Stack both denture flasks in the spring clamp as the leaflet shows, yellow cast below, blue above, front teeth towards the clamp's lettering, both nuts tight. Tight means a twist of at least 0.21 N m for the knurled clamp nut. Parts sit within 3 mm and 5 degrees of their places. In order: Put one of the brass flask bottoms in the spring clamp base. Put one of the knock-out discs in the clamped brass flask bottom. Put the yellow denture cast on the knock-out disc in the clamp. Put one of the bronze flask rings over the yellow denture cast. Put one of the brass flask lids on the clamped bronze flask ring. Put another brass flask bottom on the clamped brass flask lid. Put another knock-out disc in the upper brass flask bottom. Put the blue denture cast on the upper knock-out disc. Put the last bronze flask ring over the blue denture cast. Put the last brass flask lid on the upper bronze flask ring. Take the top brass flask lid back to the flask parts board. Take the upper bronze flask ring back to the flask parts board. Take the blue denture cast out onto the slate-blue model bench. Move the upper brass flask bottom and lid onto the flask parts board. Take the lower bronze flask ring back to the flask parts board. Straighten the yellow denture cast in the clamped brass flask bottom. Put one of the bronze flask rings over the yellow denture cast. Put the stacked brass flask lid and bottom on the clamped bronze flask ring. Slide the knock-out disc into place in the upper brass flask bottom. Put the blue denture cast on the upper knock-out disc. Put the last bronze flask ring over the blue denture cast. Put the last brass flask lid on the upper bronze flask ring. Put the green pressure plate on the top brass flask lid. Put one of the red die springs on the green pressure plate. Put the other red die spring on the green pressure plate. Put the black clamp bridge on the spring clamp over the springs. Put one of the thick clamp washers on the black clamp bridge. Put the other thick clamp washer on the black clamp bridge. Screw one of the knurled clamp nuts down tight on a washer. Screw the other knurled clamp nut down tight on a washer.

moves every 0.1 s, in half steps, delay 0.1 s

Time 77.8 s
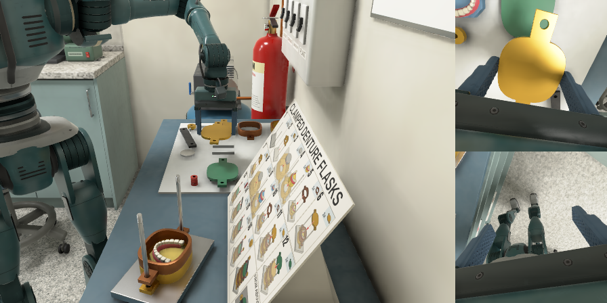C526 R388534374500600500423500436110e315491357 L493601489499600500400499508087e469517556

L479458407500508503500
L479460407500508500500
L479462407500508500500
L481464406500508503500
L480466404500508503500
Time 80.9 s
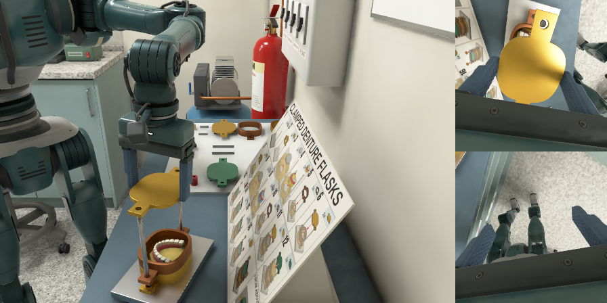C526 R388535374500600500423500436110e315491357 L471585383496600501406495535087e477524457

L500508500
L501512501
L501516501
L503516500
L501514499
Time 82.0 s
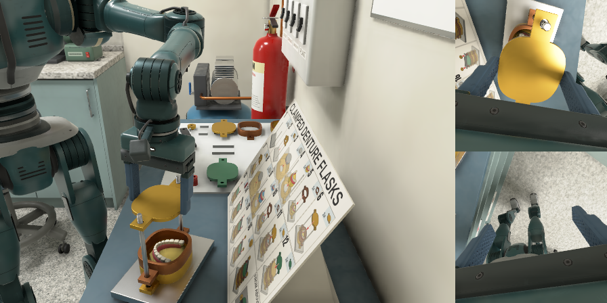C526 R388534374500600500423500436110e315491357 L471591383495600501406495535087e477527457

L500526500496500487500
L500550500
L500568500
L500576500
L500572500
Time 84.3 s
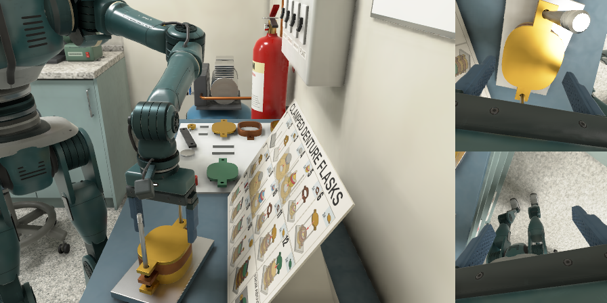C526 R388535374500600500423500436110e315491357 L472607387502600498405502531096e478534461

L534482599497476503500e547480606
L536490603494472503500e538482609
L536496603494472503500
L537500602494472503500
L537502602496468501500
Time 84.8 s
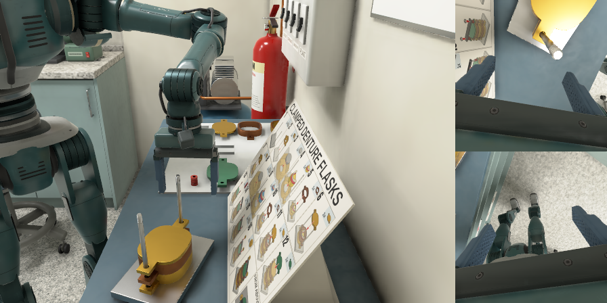C526 R388535374500600500423500436110e315491357 L481602414501600493400502508096e490529490

L537502602494466500500
L539504601494468500500
L539506601493466501500
L540506599492464500500
L539508601493464498500
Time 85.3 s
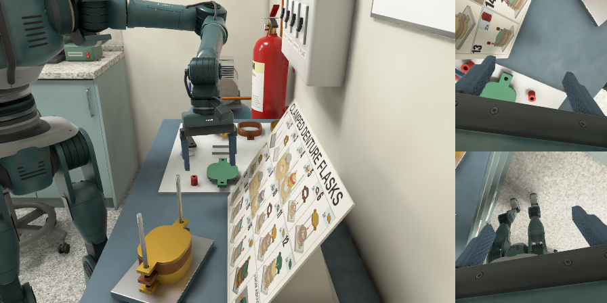C526 R388534374500600500423500436110e315491357 L492602442504599487403501476096e488527522

L540508599494464497500
L540508599493464495500
L540510599492464497500
L543510599493464495500
L543510599493464495500
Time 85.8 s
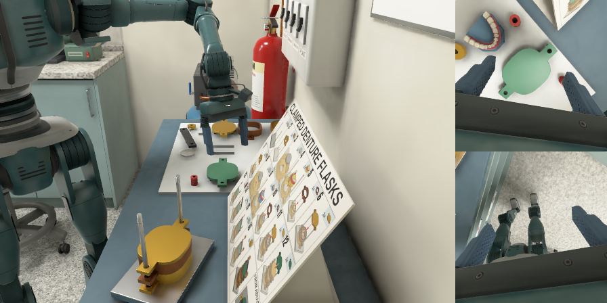C526 R388534374500600500423500436110e315491357 L502604471513598482417501444096e477521547

L543510599494464497500
L544510601496464496500e457482545
L544512601495464494500
L546512599493464493500
L547514601496464493500
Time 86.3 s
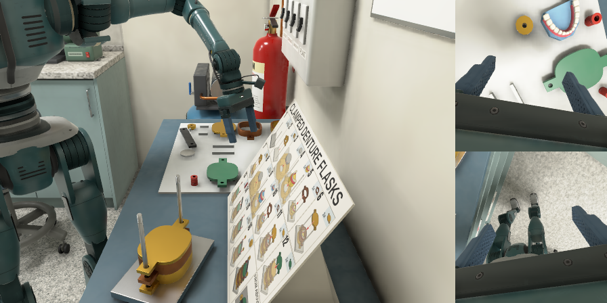C526 R388534374500600500423500436110e315491357 L514607499524596483442500419096e464515560

L547512601497466494500
L546512599497468494500e484498512
L549512599497470494500e485502511
L551512600499470493500
L551514600499472493500
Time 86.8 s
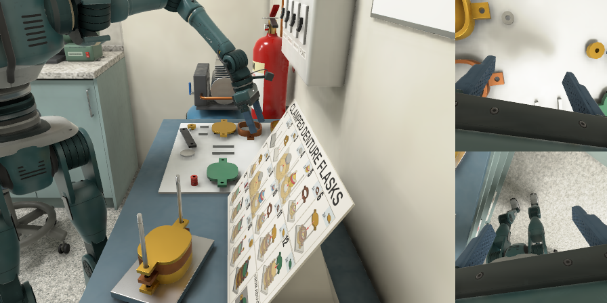C526 R388535374500600500423500436110e315491357 L527611527534593489470500405096e459512565

L554514597497474494500
L556514590499476496500
L558512580500478494500
L553508560502484496500
L540504534500490497500
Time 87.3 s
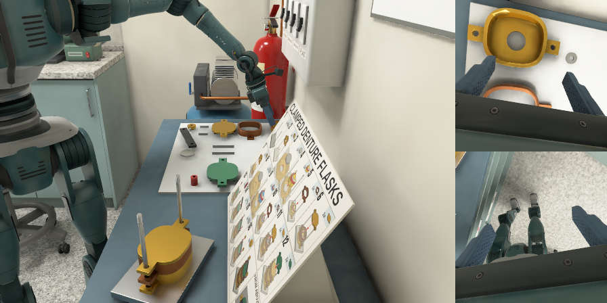C526 R388534374500600500423500436110e315491357 L542614553541591497494500400096e462515562

L525502512
hold
hold
hold
hold
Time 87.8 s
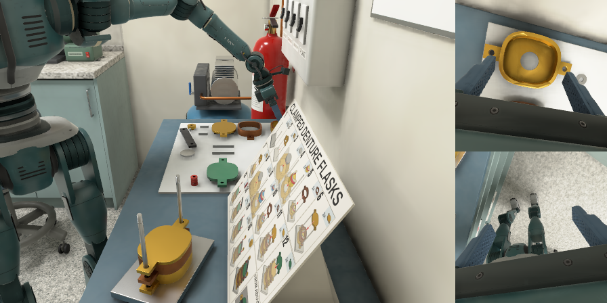C526 R388534374500600500423500436110e315491357 L548614558542591499499500400096e466518559

hold
L501506501501500499460
L504510502503500500460
L503506500501500501460
L501502499500502500468
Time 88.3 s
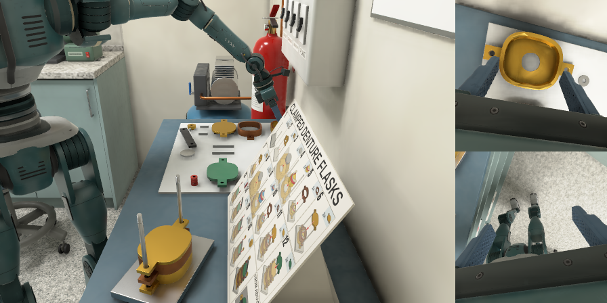C526 R388534374500600500423500436110e315491357 L548616558542591500498501400082e467518558

hold
L501502501
L506514500
L510526499
L511528498
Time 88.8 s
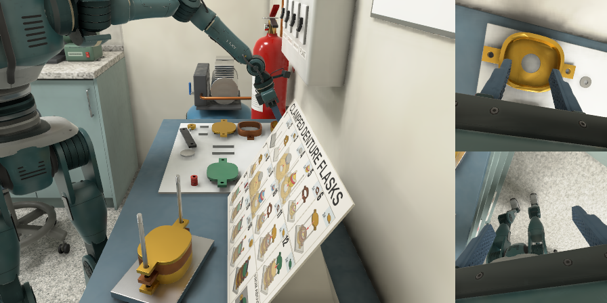C526 R388534374500600500423500436110e315491357 L549618558542591500498501400055e468519557

L511526500500498500500
L510522502
L508518500
hold
hold
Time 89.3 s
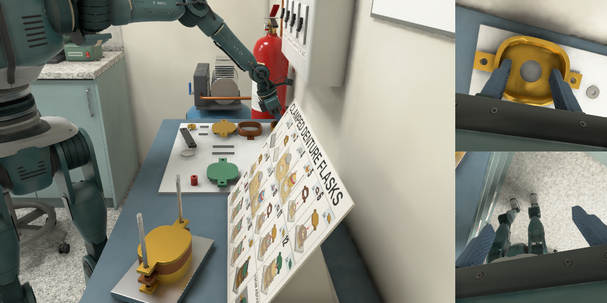C526 R388534374500600500423500436110e315491357 L552624558543591500498501400055e474522550

hold
hold
L500502500500500500527
hold
L500502500
hold
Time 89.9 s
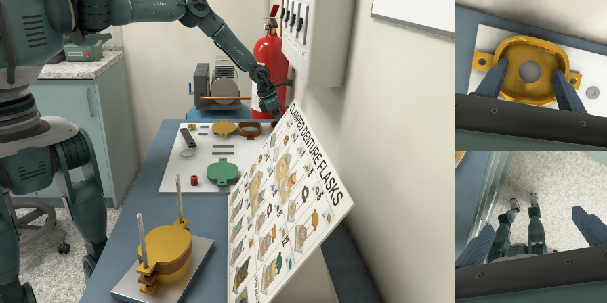C526 R388534374500600500423500436110e315491357 L552624558543590500498501400064e475522550

hold
hold
hold
L500500503
L496488501
L487474501
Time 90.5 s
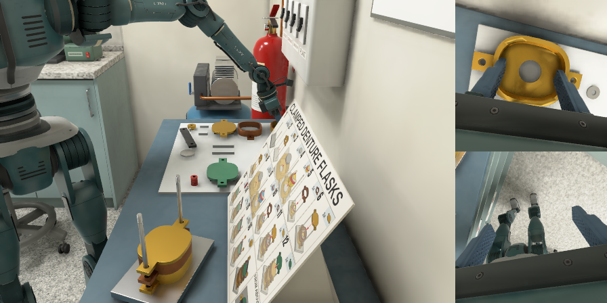C526 R388535374500600500423500436110e315491357 L552624558542591500498501400069e474522550

Re500500500 L472462493500502500500e463472542
L454456488
L443448479500502500500
L432442462499504499500
L427442448499506499500e443444536
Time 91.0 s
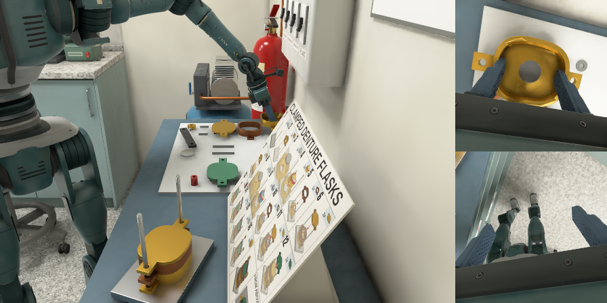C526 R388534374500600500423500436110e315491357 L540614554542591500497501400069e464514561

L427444434500506500500e449454528
L431450425e455466522
L434456420499504501500e464480517
L437460414499506501500
L438462410499506501500
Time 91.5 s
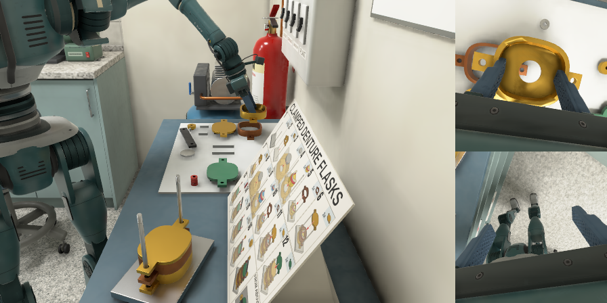C526 R388534374500600500423500436110e315491357 L521600535541591498492501400069e451503568

L443464409499506501500
L444468407499508501500
L447472405500508503500
L451472403500506503500
L453472402499506501500
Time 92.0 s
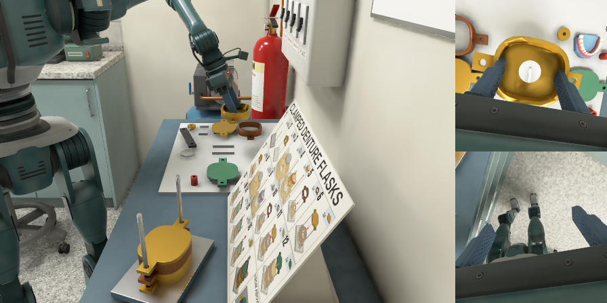C526 R388534374500600500423500436110e315491357 L507592509540592496487501401070e451503568

L454474401500508500500
L456476402500508500500
L458478402499506501500
L460480401499506501500
L460480398500506500500
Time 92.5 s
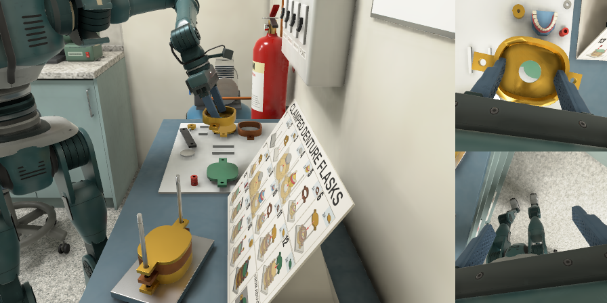C526 R388534374500600500423500436110e315491357 L495586482539592493481501402070e466512559

L463480398500508500500
L466482398499508501500
L466482398499506501500e555540392
L467482397499506501500e547530386
L469484396500506500500
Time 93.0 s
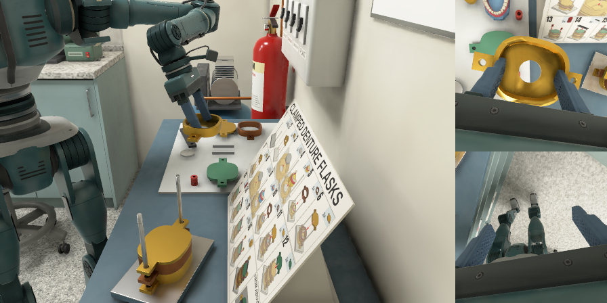C526 R388534374500600500423500436110e315491357 L486582453538592491476500403070e484525533

L467486397500506500500
L469486396499506501500
L471486396499506501500
L473488394499506501500
L473490394
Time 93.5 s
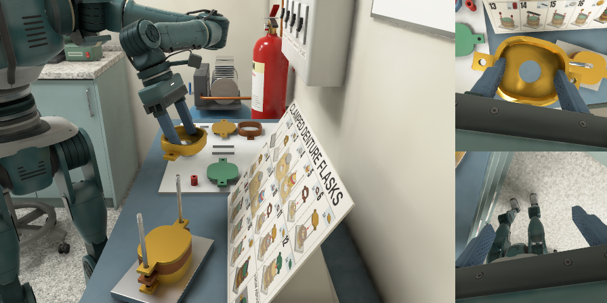C526 R388534374500600500423500436110e315491357 L478579423536593489470500404070e490532500

L476492394500504500500
L479492394500506500500
L481496397497506500500
L487500403497504500500
L493504422
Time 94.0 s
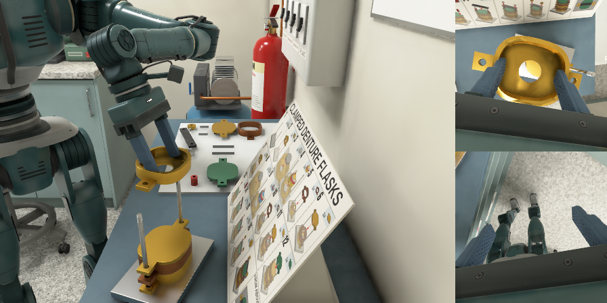C526 R388535374500600500423500436110e315491357 L472579394535593488467500406070e484533471

L502508449
L507508475499502499500
hold
hold
hold
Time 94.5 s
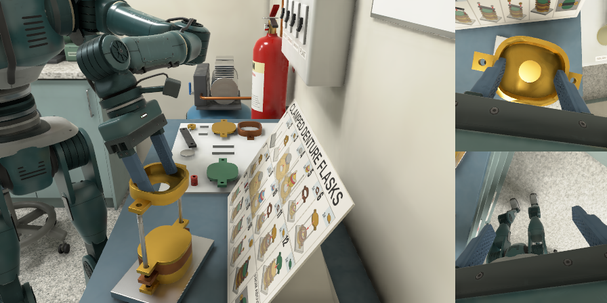C526 R388535374500600500423500436110e315491357 L472581384536593487466500406070e479533461

hold
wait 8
L497498500
L496502498497500497500
L496504498
L499504501
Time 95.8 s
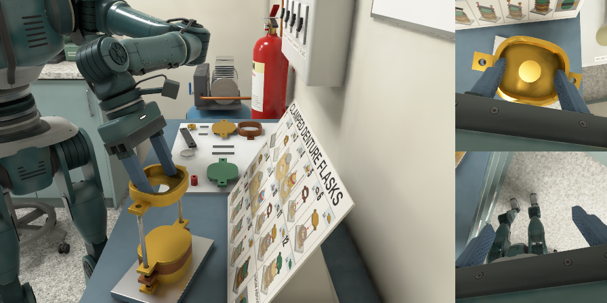C526 R388535374500600500423500436110e315491357 L472582384537592486466500406070e479534462

L500504500
L500506500
L499506499
L500508500
L500512500
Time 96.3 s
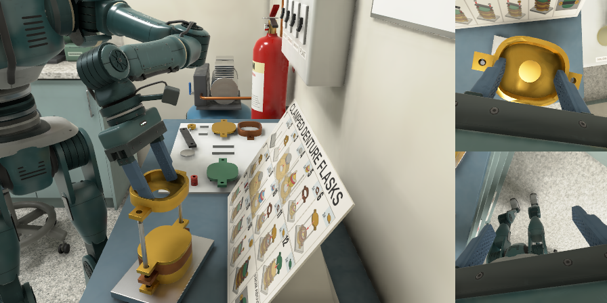C526 R388535374500600500423500436110e315491357 L472584384537592486465500406070e478535462

L500514500
L500516500
L500514500
L501512501
hold
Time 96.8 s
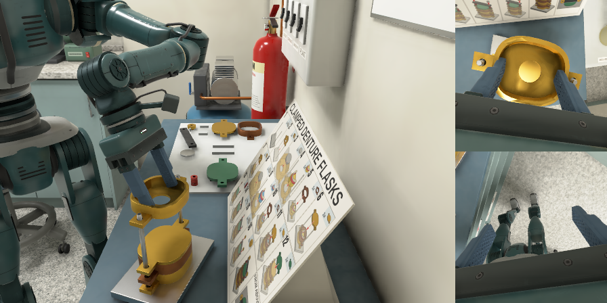C526 R388534374500600500423500436110e315491357 L472587384537592486465500406070e478537462

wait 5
L501506501
L501500501
L501496501
L501490501
hold
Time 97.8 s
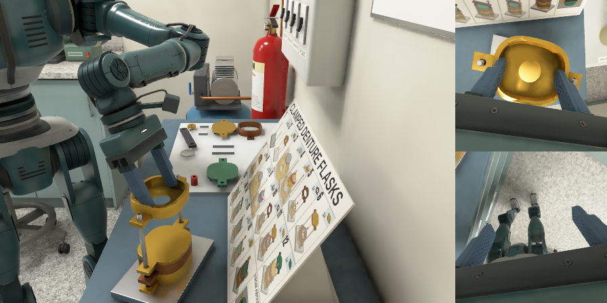C526 R388535374500600500423500436110e315491357 L472587384537592486465500406070e478537462

hold
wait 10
L500498500
L500500500
L500508500e501496501
L500514500
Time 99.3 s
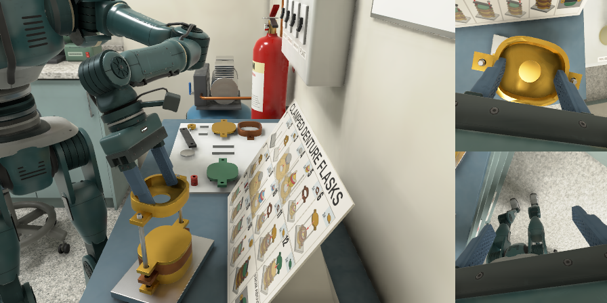C526 R388534374500600500423500436110e315491357 L472587384536592486465500406070e478536462

hold
hold
hold
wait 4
L500510500497498491500
L499526501496498487500
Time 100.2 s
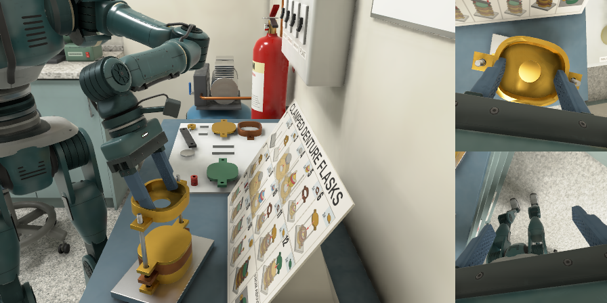C526 R388535374500600500423500436110e315491357 L472589384536592486465500406070e478536462

L500548500
L500562500
L500570500
L500566500
L500542500
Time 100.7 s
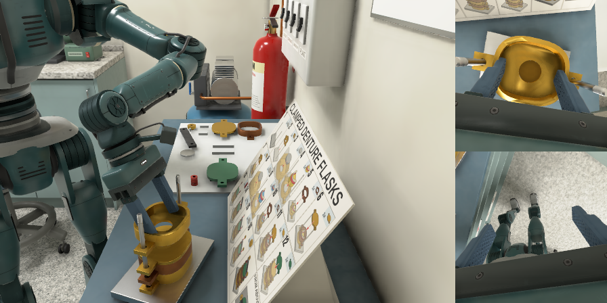C526 R388534374500600500423500436110e315491357 L472603384541590485466500406070e476543462

L500516500
L500506500
L500504500
hold
hold
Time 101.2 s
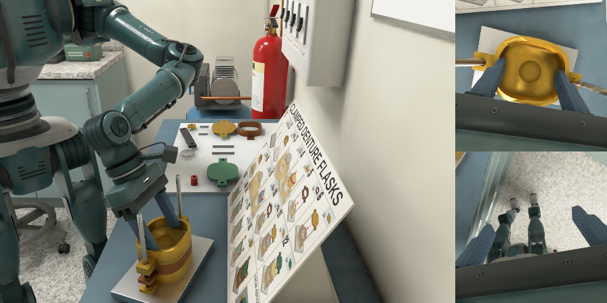C526 R388534374500600500423500436110e315491357 L472610384541590485466500406070e474546462

hold
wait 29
L500502500499500499490
hold
hold
hold
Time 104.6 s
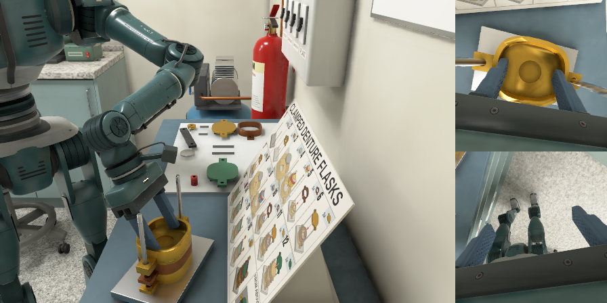C526 R388534374500600500423500436110e315491357 L472610384542589484465500406060e475546462

L500496500
L500484500
L493470510501502501500
L473462527503504503500
L464468552501508504500
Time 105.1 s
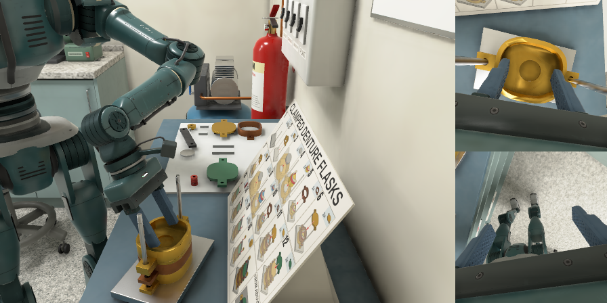C526 R388534374500600500423500436110e315491357 L471606385541590484465500406060e476545462

L469482581503512506500
L481498600505516509500
L489508606505518509500
L493510607507520510500e533486597
L497512606507520510500
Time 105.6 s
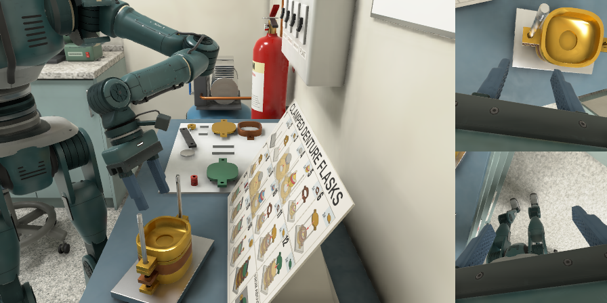C526 R388534374500600500423500436110e315491357 L464602407534592482453500411060e484543481

L502514608507520510500
L503516606510522510500
L505516605510522510500
L505518605510522510500
L507516605510522510500
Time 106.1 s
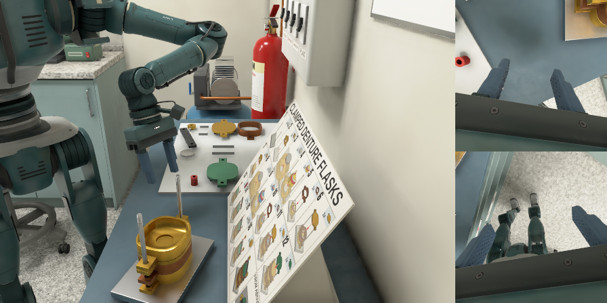C526 R388534374500600500423500436110e315491357 L464606436521596483437500423060e488538510

L507516605510522510500
L509518606511522509500
L510518605510522507500
L512516604510520507500
L510516605510520507500
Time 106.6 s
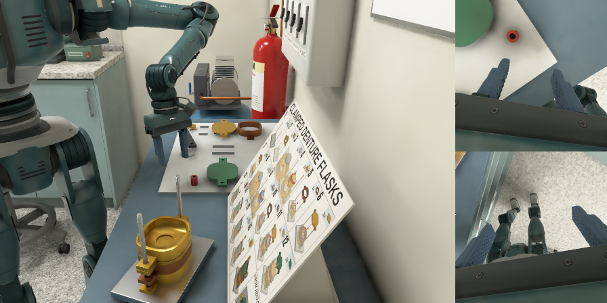C526 R388534374500600500423500436110e315491357 L466611466509599489421500438060e481527539

L510516605510520505500
L512516604510518505500
L512514601510516505500e453456549
L511512594508514503500e453462544
L508508577504510502500
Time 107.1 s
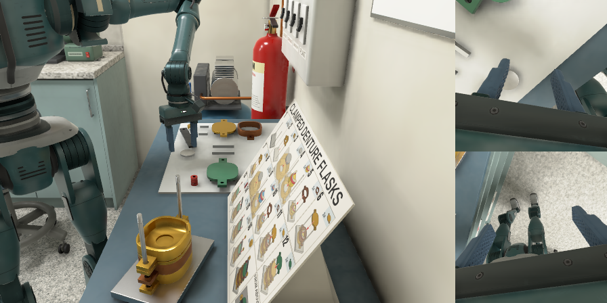C526 R388534374500600500423500436110e315491357 L469615496502600497412500453060e468513557

L505506553504506502500
L502502528
L501500510
hold
hold
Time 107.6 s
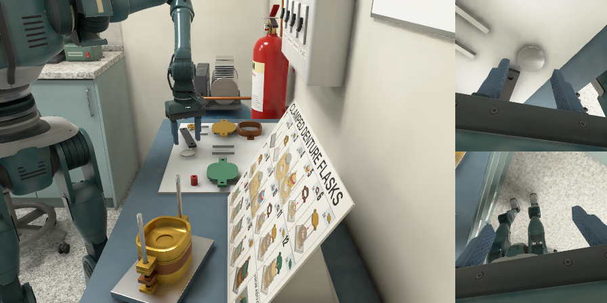C526 R388534374500600500423500436110e315491357 L470616509500600500409500458060e462508562

L500512500500502500500
L500524500
L500534500
L500538500
L501532499
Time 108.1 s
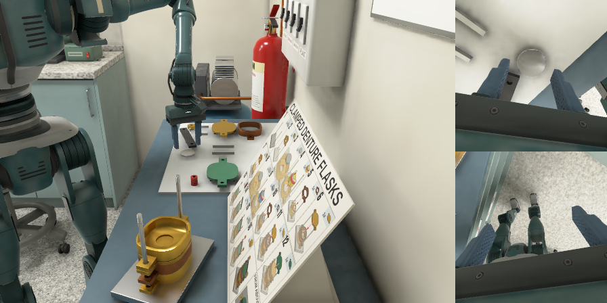C526 R388534374500600500423500436110e315491357 L470620509500600500409500459060e465510560

L500522500
L500512500
hold
hold
hold
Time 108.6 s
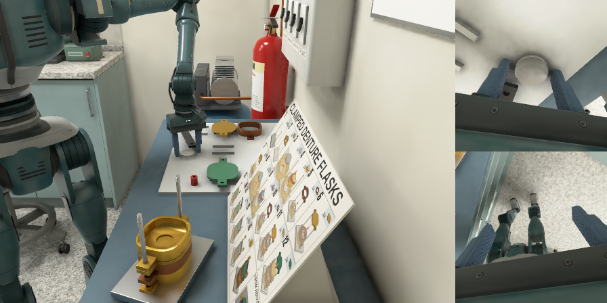C526 R388534374500600500423500436110e315491357 L470626509500600500409500459060e468513557

L500500500499500501460
L500500500499500501460
L500500500500500500460
L500500500500500500460
L500500500500500500490
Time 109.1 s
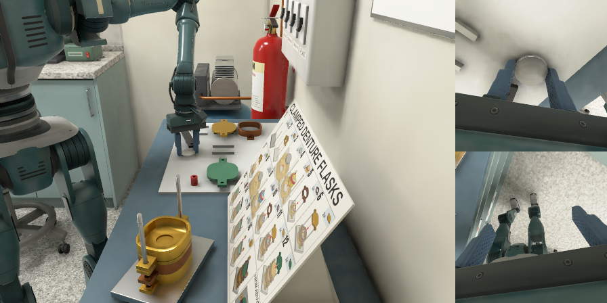C526 R388534374500600500423500436110e315491357 L470626509500600500409500459044e468513557

L500500500500500500490
L500494500500500500490
L500482500
L499460499
L499436496500498500500
L495432472500496500500
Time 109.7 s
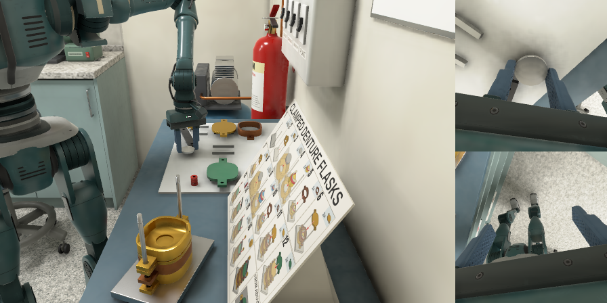C526 R388534374500600500423500436110e315491357 L470621509500600499409499459044e465511559

L490446436501492501500
L489462412501488501500
L488472402500484500500
L487478400500482500500
L488482399500482500500
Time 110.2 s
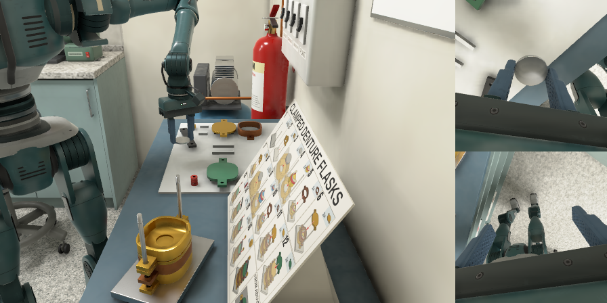C526 R388534374500600500423500436110e315491357 L468608490500600500414500450044e470515555

L491484399500482500500
L491484399500482500500e552544406
L491486399500480500500
L491488399500480500500
L491488399499478501500
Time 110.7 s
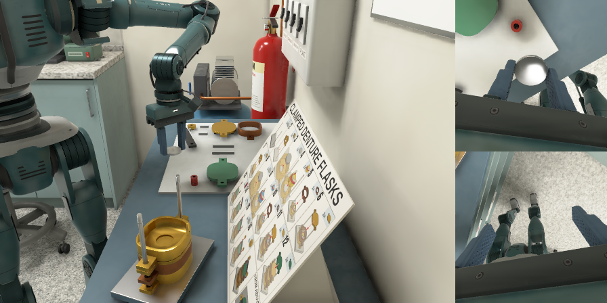C526 R388534374500600500423500436110e315491357 L465603462500600500424500435044e485528531

L493488398499478501500
L494490396500480500500
L494492396500480500500
L497492397499478499500e498510398
L498492398499480499500
